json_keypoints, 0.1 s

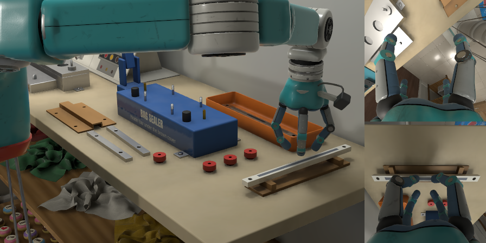R 526 -432 63, 0 1 -100, -65 76 1, 35, tips 0 -25 123, 25 0 123, 0 24 123, -25 0 123. L 339 336 191, 0 0 -100, 0 -100 0, 126, tips 0 73 123, 73 0 123, 0 -73 123, -73 0 123. Camera -275 -1090 495, 58 73 -35, 78 -63 -2
{"right": {"points": [526.2, -432.9, 183.0, 543.8, -452.8, 62.8, 508.0, -410.7, 63.3], "thumb": [0.0, -24.6, 123.1], "index": [24.6, 0.0, 122.9], "middle": [0.0, 24.1, 123.2], "ring": [-24.7, 0.0, 123.3]}, "left": {"points": [339.4, 336.4, 310.9, 339.2, 263.4, 190.8, 339.2, 409.5, 190.9], "thumb": [0.0, 72.7, 123.1], "index": [72.8, 0.0, 123.1], "middle": [0.0, -72.8, 123.1], "ring": [-72.8, 0.0, 123.1]}}

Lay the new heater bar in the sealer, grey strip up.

{"right": {"points": [524.9, -433.0, 175.6, 542.6, -453.1, 55.3, 506.6, -410.6, 55.8], "thumb": [0.0, -24.5, 123.0], "index": [24.4, 0.0, 122.8], "middle": [0.0, 23.6, 123.3], "ring": [-25.0, 0.0, 123.4]}, "left": {"points": [339.5, 336.4, 310.8, 339.3, 263.5, 190.7, 339.4, 409.6, 190.8]}}
